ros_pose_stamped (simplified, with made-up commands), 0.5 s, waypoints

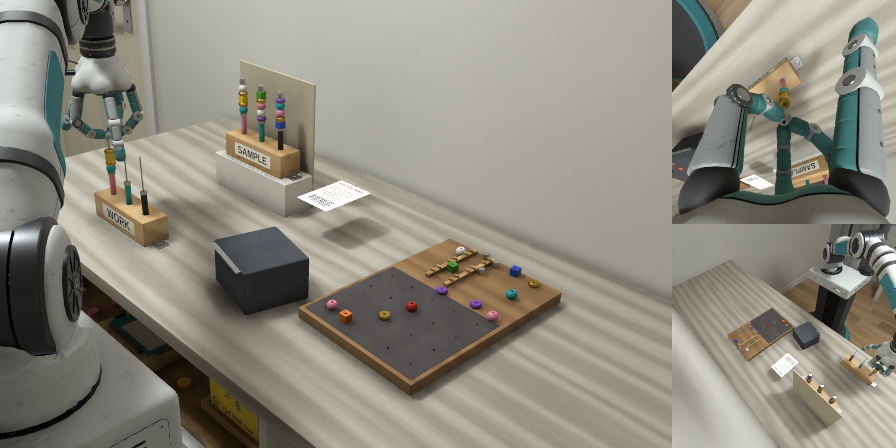R 468 576 159, 0 0 -100, 100 0 0, 11, tips 0 -14 132, 98 -32 142, 7 12 132, -8 11 132, -92 -30 144. Base. Camera -111 -565 622, 64 62 -46, 71 -70 3
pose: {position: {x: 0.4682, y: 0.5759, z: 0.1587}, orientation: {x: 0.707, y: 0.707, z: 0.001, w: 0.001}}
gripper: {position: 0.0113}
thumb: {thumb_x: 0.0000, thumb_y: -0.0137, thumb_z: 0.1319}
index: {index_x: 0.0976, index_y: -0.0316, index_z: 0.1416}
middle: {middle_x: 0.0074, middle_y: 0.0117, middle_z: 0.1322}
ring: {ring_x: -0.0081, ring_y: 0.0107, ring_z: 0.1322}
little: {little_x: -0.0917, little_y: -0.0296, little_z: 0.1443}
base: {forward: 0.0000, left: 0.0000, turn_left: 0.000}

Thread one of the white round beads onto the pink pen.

pose: {position: {x: 0.4680, y: 0.5767, z: 0.1461}, orientation: {x: 0.707, y: 0.707, z: 0.001, w: 0.001}}
gripper: {position: 0.0000}
thumb: {thumb_x: 0.0000, thumb_y: -0.0086, thumb_z: 0.1283}
index: {index_x: 0.0996, index_y: -0.0323, index_z: 0.1401}
middle: {middle_x: 0.0034, middle_y: 0.0080, middle_z: 0.1283}
ring: {ring_x: -0.0045, ring_y: 0.0061, ring_z: 0.1288}
little: {little_x: -0.0913, little_y: -0.0293, little_z: 0.1445}
base: {forward: 0.0000, left: 0.0001, turn_left: 0.000}
